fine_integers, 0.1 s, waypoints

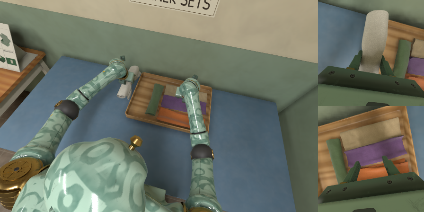R 664 -152 133, 41 0 -91, 0 -100 1, 65. L 699 200 125, 44 -1 -90, 0 -100 1, 47. Base. Camera 111 -100 874, 52 9 -85, 25 -97 5
66405,-15167,13278,30678,80,6521,6506,69917,19991,12547,30503,17,7044,4693,0,0,0

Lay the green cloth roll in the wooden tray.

66427,-15144,13271,30640,44,6573,6506,69917,19960,12545,30530,24,7028,4191,106,-1302,1
